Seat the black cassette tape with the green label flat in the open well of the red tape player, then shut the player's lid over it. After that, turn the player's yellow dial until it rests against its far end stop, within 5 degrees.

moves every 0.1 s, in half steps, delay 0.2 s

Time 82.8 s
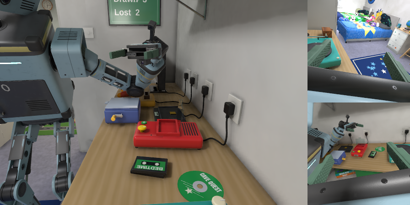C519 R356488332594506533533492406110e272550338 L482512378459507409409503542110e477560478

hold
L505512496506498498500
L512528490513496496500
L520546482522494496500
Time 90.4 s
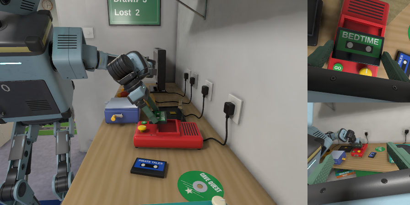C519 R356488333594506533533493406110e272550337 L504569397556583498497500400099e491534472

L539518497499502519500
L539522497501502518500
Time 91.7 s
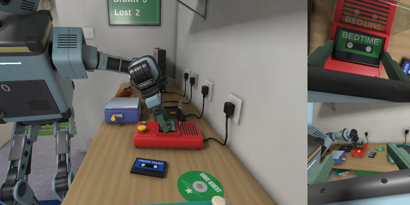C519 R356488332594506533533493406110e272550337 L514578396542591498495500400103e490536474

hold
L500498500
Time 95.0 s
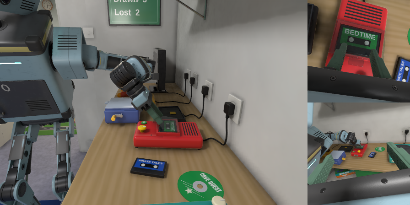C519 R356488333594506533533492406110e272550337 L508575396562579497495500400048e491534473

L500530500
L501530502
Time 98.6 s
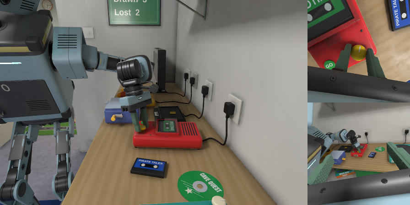C519 R356488332594506533533493406110e272550338 L491579389518597481428500430031e489537476

L500500500501534502500
L500500500500534500500
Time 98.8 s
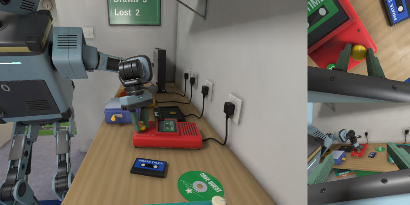C519 R356488333594506533533492406110e272550338 L491579389516597479420500440031e488538477

L500500500498530501500
L502500499498522501500
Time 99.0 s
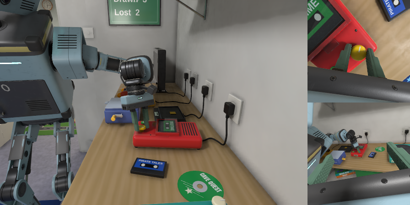C519 R356488332594506533533493406110e272550338 L491579389513597478413500451031e488539478

L502500499501512502500
hold
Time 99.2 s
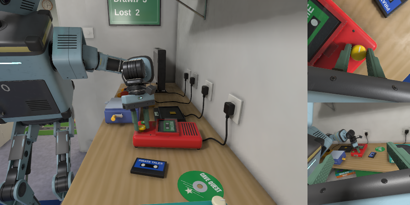C519 R356488333594506533533492406110e272550338 L491579389511597476409500458031e487539479

hold
L500500500499502498524
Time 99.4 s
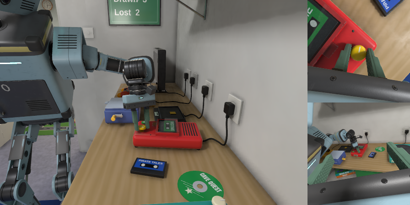C519 R356488333594506533533492406110e272550338 L491579389510597476408499460031e487539478

hold
hold
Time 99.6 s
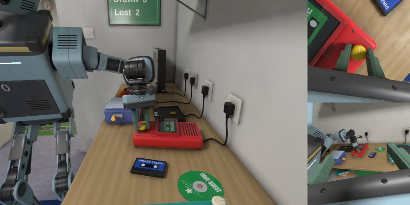C519 R356488333594506533533493406110e272550338 L491579389510597476408500460044e487539479

hold
L500496500
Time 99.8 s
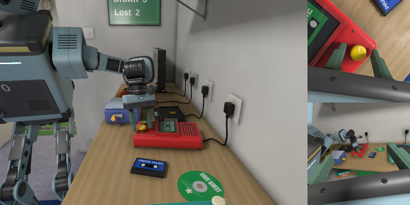C519 R356488332594506533533493406110e272550338 L491579389510597476408500460055e487539479

L500480500
L499458498502500501527
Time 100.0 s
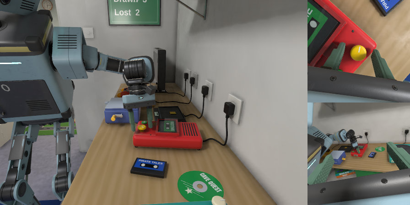C519 R356488333594506533533493406110e272550338 L491579389510597476408500461055e487539479

L496432493507500504500
L494418487510500505500
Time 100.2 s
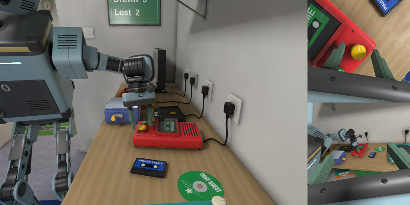C519 R356488333594506533533492406110e272550338 L491574389510597477408500461065e488539477

L493422485509500503500
L493436485507500504500
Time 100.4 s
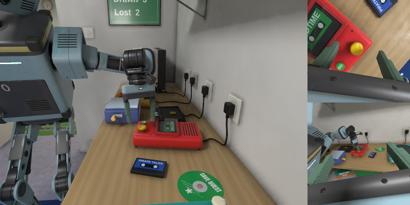C519 R356488332594506533533493406110e272550338 L490565388508598480408500461082e491535472

L495464491
hold
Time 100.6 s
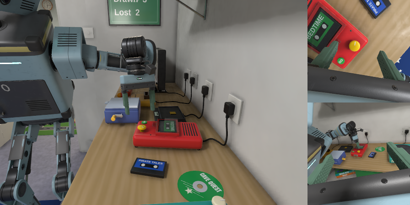C519 R356488332594506533533493406110e272550338 L490558387507598483408500461082e494530468

hold
hold
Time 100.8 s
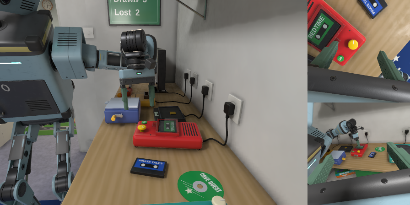C519 R356488332594506533533493406110e272550338 L489557386507598484408500461082e494530467

hold
hold
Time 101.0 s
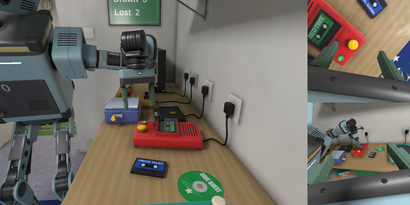C519 R356488333594506533533493406110e272550338 L489557386507598484408500461082e494530467

hold
hold
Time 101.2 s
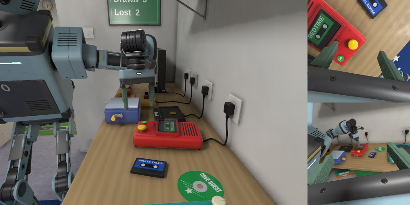C519 R356488332594506533533493406110e272550338 L489557386507598484408500461082e494530467

hold
hold
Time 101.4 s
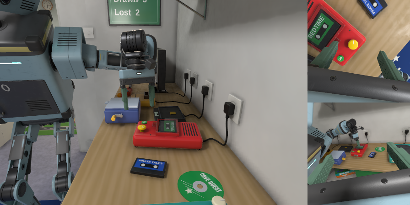C519 R356488333594506533533493406110e272550338 L489557386507598484408500461082e494530467

hold
hold
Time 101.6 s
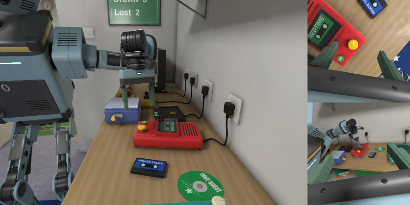C519 R356488332594506533533493406110e272550338 L489557386507598484408500461082e494530467

done
